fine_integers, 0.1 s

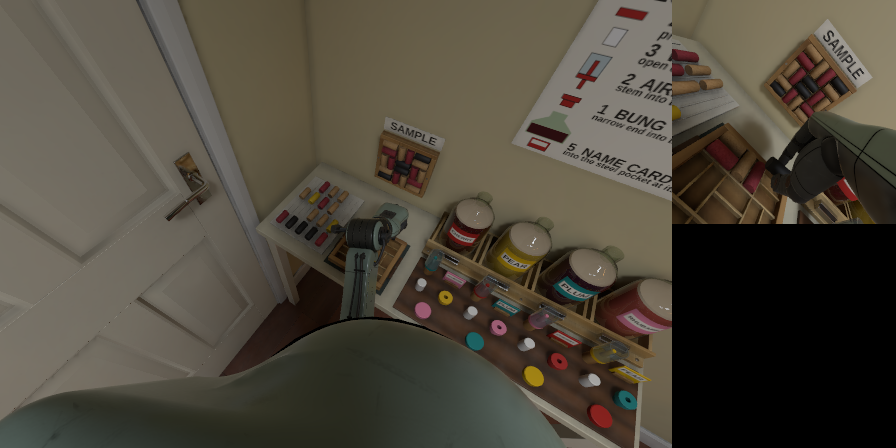R 602 52 70, 17 -19 -97, 97 -11 19, 7, tips 20 38 149, 21 74 150, 8 54 76, -14 51 68. Base. Head 21 55. Camera 97 26 802, 54 21 -82, 36 -93 0
60248,5239,6953,21685,18983,32,718,1956,3756,14874,2090,7389,15032,834,5377,7597,-1353,5132,6818,0,0,0,3715,9590

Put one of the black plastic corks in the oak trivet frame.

60175,3569,5811,22409,17950,-4,0,2033,4524,14677,2177,6738,14872,826,5399,7632,-1349,5084,6862,12,0,1,3717,9590
